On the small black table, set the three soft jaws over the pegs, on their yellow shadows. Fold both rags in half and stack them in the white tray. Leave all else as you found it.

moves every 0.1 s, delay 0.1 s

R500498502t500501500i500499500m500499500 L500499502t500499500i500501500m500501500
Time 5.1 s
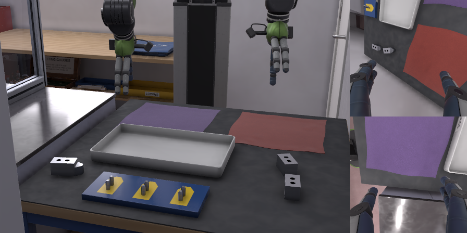C520 R464596585500600500492500400126t500425646i512574647m488574647e468510649 L570580549496588452507548588126t500575645i512426647m488426647e578517647

R499499498497501500500t500509500i500491500m500491500 L495499505499505501500t500491500i500509500m500509500
R497501491493502501500t500512500i500488500m500488500 L488499511497512501500t500488500i500512500m500512500
R492501480487507503500t500511500i500489500m500489500 L476499523493525502500t500489500i500511500m500511500
R485500469480514505500t500510499i500490499m500490499 L463499537490538503500t500489500i500511500m500511500
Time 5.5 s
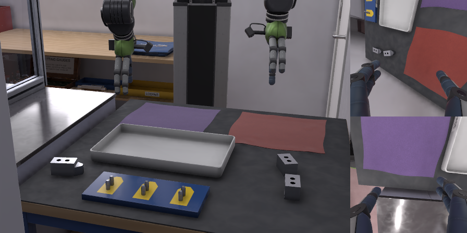C520 R463597581499600494490494401109t500436646i512562647m488562647e468511649 L567580552490586451516550585110t500564646i512437647m488437647e577521651

R477494465475523506500t500511500i500489500m500489500 L455499551488549503500t500489500i500511500m500511500
R469488468474531506500t500511500i500489500m500489500 L453498562487555502500t500489500i500511500m500511500
R463480473473539505500t500512500i500488500m500488500 L458498569486556500500t500489500i500511500m500511500
R459474476472544503500t500511500i500489500m500489500 L464499574487555498500t500489500i500511500m500511500
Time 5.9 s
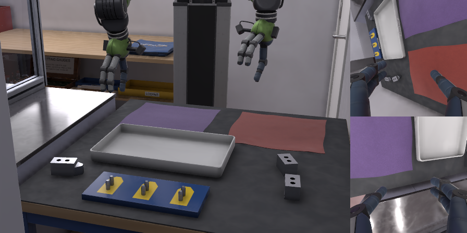C520 R454594569486594470462467414084t500448646i512550647m488550647e465517656 L551580570459579454556561555086t500552646i512449647m488449647e577533671

R459470480470546500500t500511500i500489500m500489500 L472499578487553496500t500489500i500511500m500511500
R461468484470545498500t500512500i500488500m500488500 L479499580488552494500t500489500i500511500m500511500
R468471490473539496500t500503500i500499500m500499500 L486499580489550493500t500492499i500507499m500507499
R476477495479530496500t500509499i500493499m500493499 L492498578489548492500t500498500i500503500m500503500
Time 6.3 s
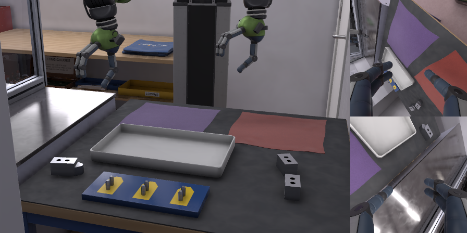C520 R441584563467582453428446457060t500461646i512538647m488538647e463526667 L543579595442577473579561505061t500539646i512461647m488461647e579540693

R485485499487519497500t500504500i500496500m500496500 L498498578489547490500t500492498i500507499m500507499
Rt500505500 L505498579489548489500t500499500i500501500m500501500
Rt500506499i500495500m500495500 L511499580488550486500t500500501
Rt500518496i500486498m500486498 L518498580488551484500t500503501
